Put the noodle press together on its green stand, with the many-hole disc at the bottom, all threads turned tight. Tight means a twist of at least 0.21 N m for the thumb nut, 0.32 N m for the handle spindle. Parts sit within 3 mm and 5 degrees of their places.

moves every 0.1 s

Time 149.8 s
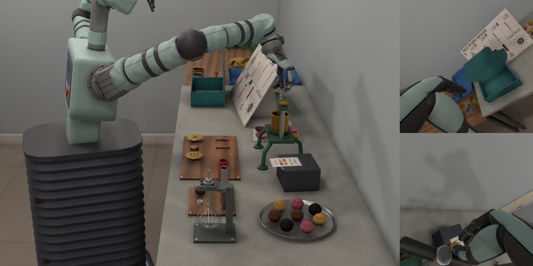C522 R569639685501600500556499417011t516529604i518551605m504555606e496598660 L441607851500600499404500472080t513510603i518411604m503410605e374618866

R468500511t495498500
R476500523m500497499
R486500531t497496501
R499500534t498495501m500499500
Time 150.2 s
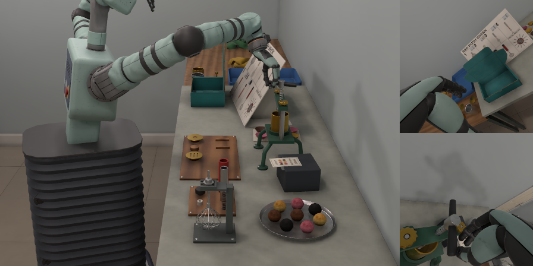C522 R560640695501600500556499417010t511529604i518551605m504552605e494595660 L441607850500600499404500472080t513510603i518411604m503410605e374618866

R510500531t499495501
R516500522t501496501
R517499513t502499500
R516500507t502501500
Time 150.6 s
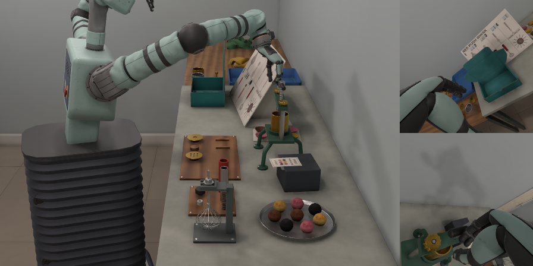C522 R565639704500600500555500416012t511525605i516548604m503551605e498596671 L440607850500600499404500472080t513510603i518411604m503410605e374618866

R516502504i502503501
hold
R511504500t501501500i503506502
Ri503507503m500503501
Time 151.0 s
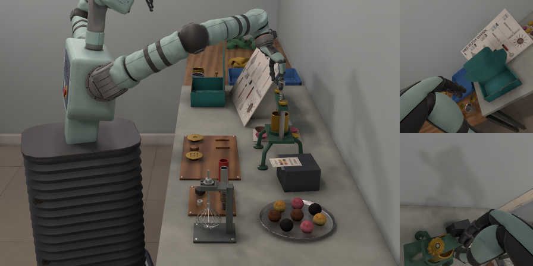C522 R567639705500600500555499416009t512527605i516546604m503550605e499597674 L439607851500600499404500472080t513510603i518411604m503410605e374618866

Ri503509503
Ri503510503
Ri504511503m500504501
R506503498i504512503
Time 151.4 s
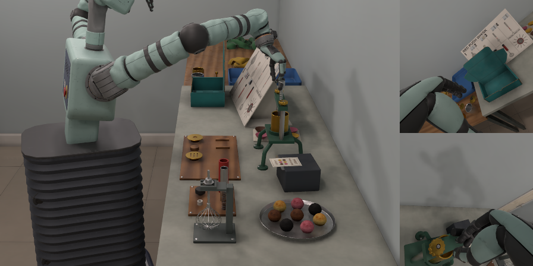C522 R567639705500600500555499417009t513527605i517546604m503550605e499597675 L439607851500600499404500472080t513510603i518411604m503410605e374618866

R499503500i504513503e500502494
R493501502i504514503m500504502
R495494501i503512502m500501501
R498485498m500498500
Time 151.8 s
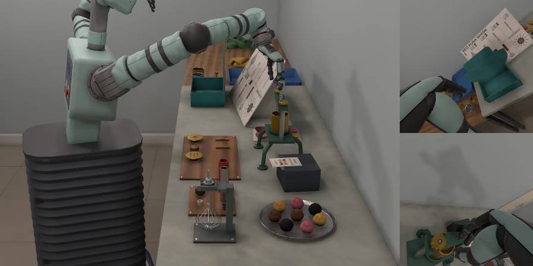C522 R565638707500600499556500417015t513527605i520555606m503554606e499596673 L441608851500600499404499472080t513510603i518411604m503410605e374618866

R498476497i502506500m500498499
R498475498i500502500m500498499
R498484498i497494499
Ri497492499
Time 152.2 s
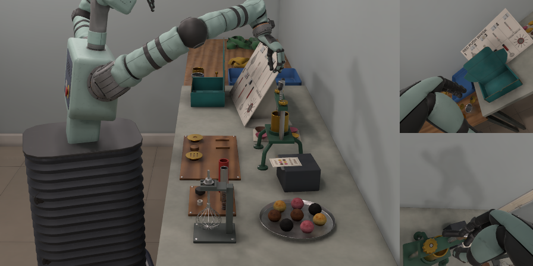C522 R564630706500600500556500417014t513527605i519557606m503552605e497592674 L441607851500600499404500472080t513510603i518411604m503410605e374618866

hold
R500499498
R498498499t500498500i499501500m500503500
R492495500t500492500i500507500m500508500
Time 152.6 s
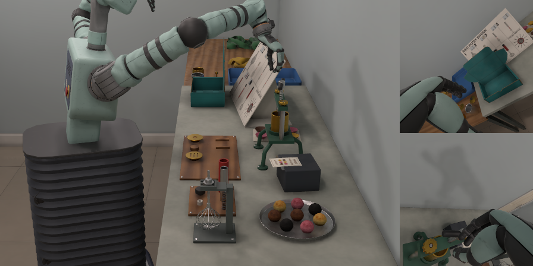C522 R564630706500600500556500417014t513526605i518553606m503553605e496592674 L441607851500600499404499472080t513510603i518411604m503410605e374618866

R485491501t500487500i500513500m500513500
R476487502t500483500i500516500m500515500
R469484504t500483500i500517500m500516500
R464481505m500512500
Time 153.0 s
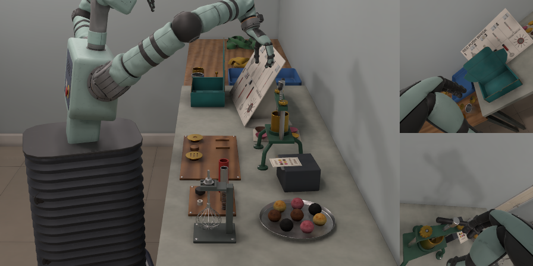C522 R553624708501600500556499417051t513508605i518572606m503571606e492587671 L441607851500600499404499472080t513510603i518411604m503410605e374618866

R462480505i500506499
R463483505
R467486504
R475492503
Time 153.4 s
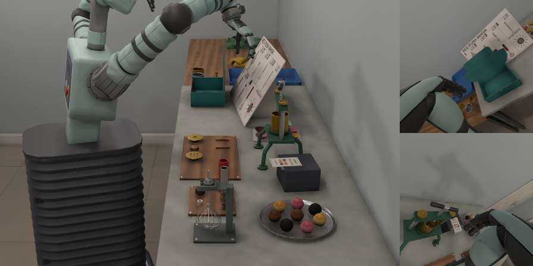C522 R538617710501600500556499417059t513503605i518576605m503576605e485580667 L441607851500600499404499472080t513510603i518411604m503410605e374618866

R483497502
R491499500
hold
hold
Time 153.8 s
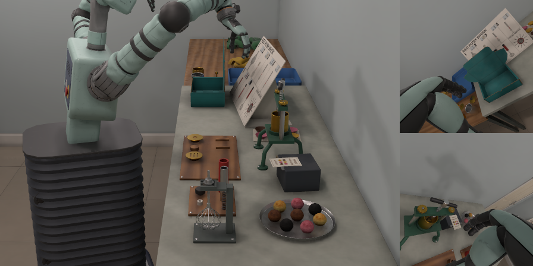C522 R535617711500600500556499417060t513503605i518576605m503576605e484579666 L441607851500600499404499472080t513510603i518411604m503410605e374618866

hold
hold
hold
hold
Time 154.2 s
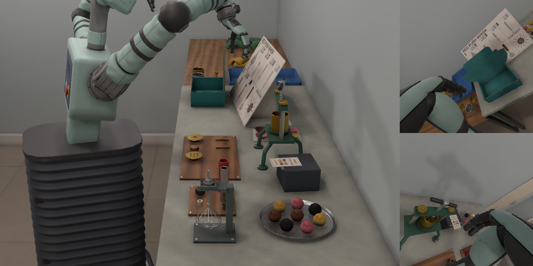C522 R535617711500600500556500417060t513503605i518576605m503576605e484579666 L441607851500600499404500472080t513510603i518411604m503410605e374618866

hold
hold
hold
hold
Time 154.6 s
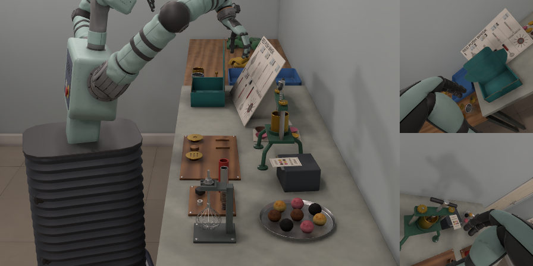C522 R535617711500600500556500417060t513503605i518576605m503576605e484579666 L441607851500600499404500472080t513510603i518411604m503410605e374618866

done
